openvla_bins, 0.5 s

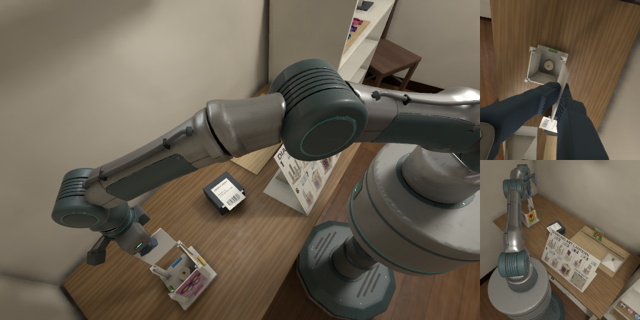R -228 208 566, 9 59 80, -71 -52 46, 2. Base. Camera 823, -9 -59 -80

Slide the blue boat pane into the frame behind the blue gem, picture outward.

129 140 144 128 128 128 0 128 128 128
